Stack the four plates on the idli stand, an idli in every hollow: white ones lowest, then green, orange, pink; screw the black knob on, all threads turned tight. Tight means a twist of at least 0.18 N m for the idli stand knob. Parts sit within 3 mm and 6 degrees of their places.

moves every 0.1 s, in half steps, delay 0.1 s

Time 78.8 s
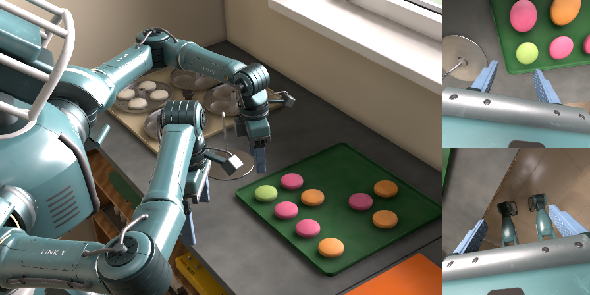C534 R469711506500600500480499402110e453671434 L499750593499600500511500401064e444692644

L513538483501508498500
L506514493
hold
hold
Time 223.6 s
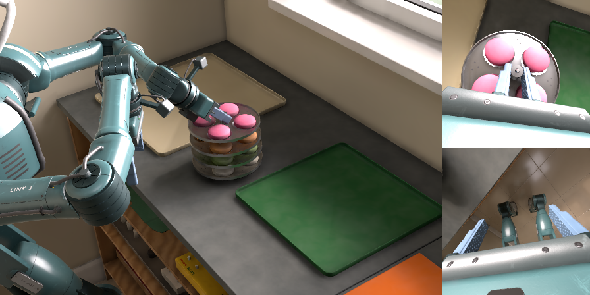C534 R436711554500600499498499400110e433671480 L480732627559571538554500416019e409699671

hold
hold
L500502500500500500527
hold
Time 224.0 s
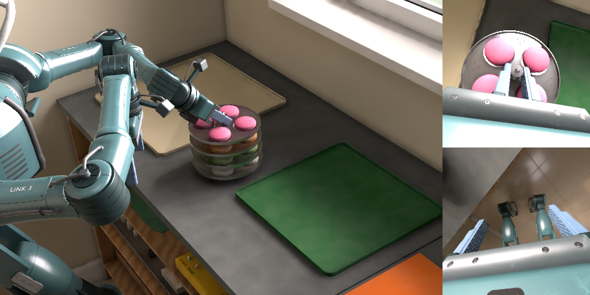C534 R436711553500600500498500400110e433671480 L480733627560571538554500416022e408699671

hold
hold
hold
hold
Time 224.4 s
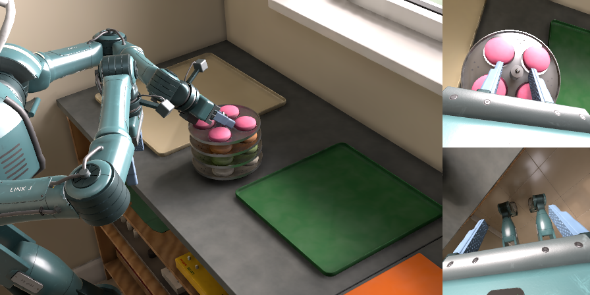C534 R436711553500600499498499400110e433671480 L480733627560571538554500416046e408699671

L493492496
L481476486
L465462490498500501500
L453454506496498505500
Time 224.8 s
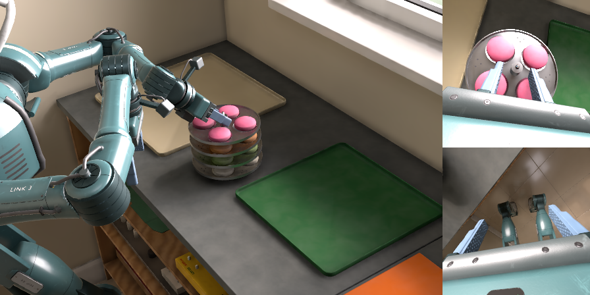C534 R436711553500600499498499400110e433671480 L477729625560571538553500415046e409698671

L453460537493494509500
L463480573489492509500
L472500596489492511500
L475510599489492511500
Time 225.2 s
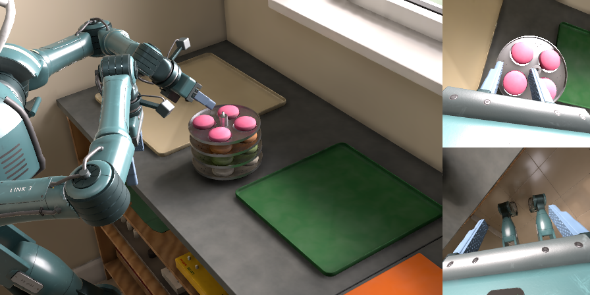C534 R436711554500600500498500400110e433671480 L467723640552578535558498418046e395693681

L478518596486490513500
L477528593483488516500
L477536591483488518500
L480542590483488518500
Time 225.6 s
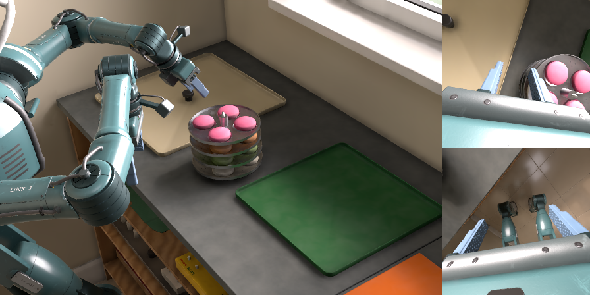C534 R436711553500600500498500400110e433671480 L463728658541586530564496423046e382690686

L480544590483488518500
L480546590483488518500
L480546588483488518500
L480546588483488518500
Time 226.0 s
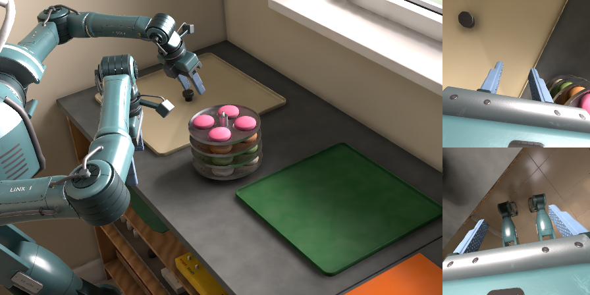C534 R436711553500600500498500400110e433671480 L458739678525594521571496430046e373688689

L479544583483486518500
L479542577480486519500
L481542576480486519500
L482542582486490515500
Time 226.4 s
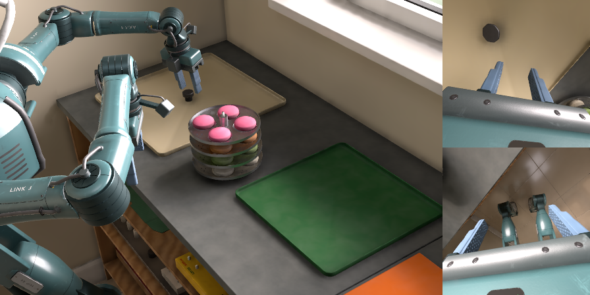C534 R436711553500600500498500400110e433671480 L454748696509599508578498438046e373688689

L483538578491492512500
L486530560493494509500e528506495
L492518537494496507500e522502494
L497504518
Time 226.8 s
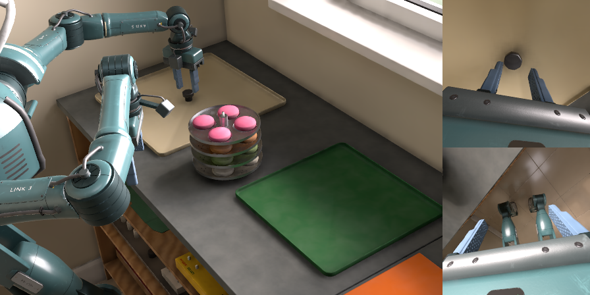C534 R436711554500600499498499400110e433671480 L451756711500600501582500443046e379691687

hold
hold
L500500500
L499510502500498500500
L499526504500496500500
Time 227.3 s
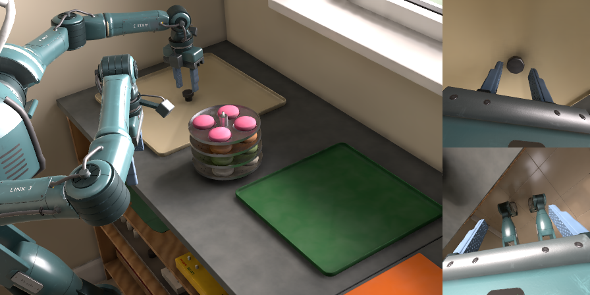C534 R436711553500600500498500400110e433671480 L451756712500600500582500443046e380692687

L499532502
L499524502
L500512500
hold
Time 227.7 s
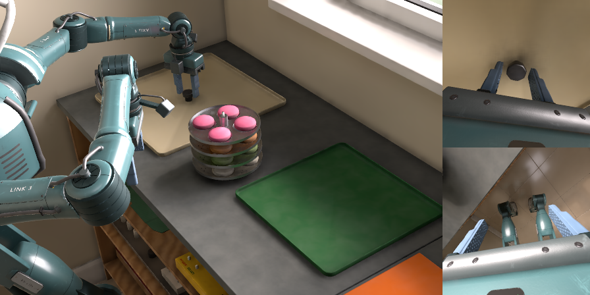C534 R436711554500600499498499400110e433671480 L451762712499600500583500444046e381693687

hold
L500500500
hold
L500500500500498500460
L500500500500498500460
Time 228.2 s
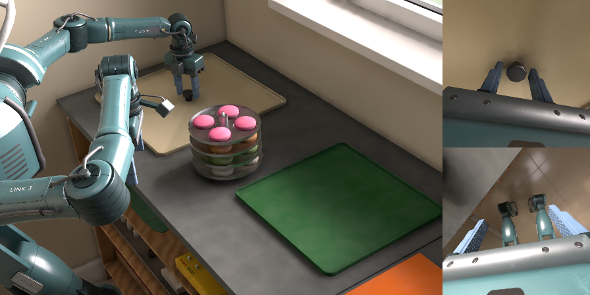C534 R436711553500600499498499400110e433671480 L451762712500600500583500445044e381693686

L500500500500500500460
L500500500500500500465
hold
hold
L501488498
